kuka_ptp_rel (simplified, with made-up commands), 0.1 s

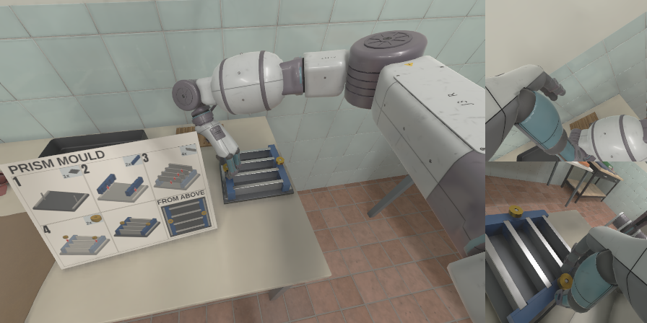R joints 115 22 -105 89 114 -103 -140, 624 -45 75, 0 0 -100, -89 -46 0, 34, tips 22 31 153, 30 85 154, 6 85 154. L joints 130 16 -59 96 69 -115 69, 664 -71 589, 0 0 -100, -100 0 0, 119, tips 22 14 152, 30 -130 154, 6 -130 154. Torso joints 461. Base. Head -11 49. Camera 202 -15 576, 65 -13 -75, -20 -98 0

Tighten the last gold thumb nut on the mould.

R: PTP_REL {A1 0.08, A2 -0.14, A3 -0.11, A4 0.13, A5 -0.23, A6 -0.25, A7 -0.19}
R: GRIP(34.7)
L: PTP_REL {A1 0.00, A2 0.09, A3 0.05, A4 0.07, A5 0.03, A6 -0.01, A7 -0.01}
